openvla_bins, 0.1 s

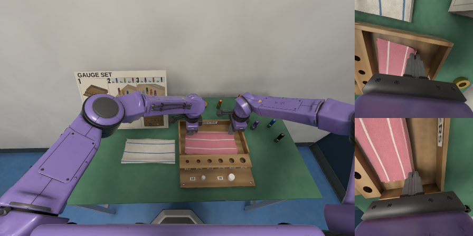R 271 68 775, 0 59 80, -2 -80 59, 2. L 64 71 773, 0 59 80, -2 -80 59, 3. Base. Head 0 54. Camera 711, 0 -59 -81

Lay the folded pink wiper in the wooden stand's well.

128 127 130 128 128 128 0 128 127 130 128 128 128 0 128 128 128 128 128
